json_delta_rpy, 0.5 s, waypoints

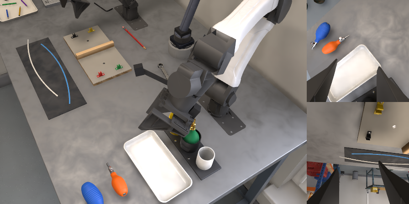R 308 -299 115, 60 4 -80, -29 94 -17, 75. L 324 295 132, 55 -9 -83, -66 -65 -37, 75. Camera 540 687 747, -33 -54 -77, -86 52 0

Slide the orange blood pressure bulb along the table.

{"left": {"position": {"x": 37.3, "y": 0.6, "z": 12.1}, "rotation": {"roll": 10.1, "pitch": 9.4, "yaw": -3.0}, "grip": 0.59}}
